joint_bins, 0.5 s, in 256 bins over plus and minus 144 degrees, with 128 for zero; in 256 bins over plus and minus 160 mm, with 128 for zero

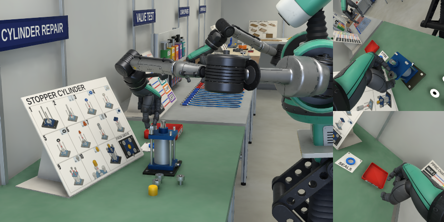R joints 55 77 -28 128 71 -86 43, 447 -288 230, 0 0 -100, 100 -1 0, 23, tips 15 20 124, 15 73 125, 6 44 75, -10 40 66, -22 39 60. L joints 103 40 -97 76 131 -78 -75, 523 130 156, 1 0 -100, 27 96 1, 16, tips 15 -25 124, 15 -69 126, 6 -44 74, -10 -40 66, -21 -39 60. Torso joints 268. Base. Camera 178 1563 525, 20 -96 -22, -98 -20 0

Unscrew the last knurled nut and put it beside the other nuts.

128 128 128 128 128 128 128 60 128 128 128 128 128 128 128 128 128 128 128 128 128 128 128 127 108 126 104 122 99 82 43 128 128 128 128 128 128 128 128 128 128 128 128 128 128 128 128 128 128 128
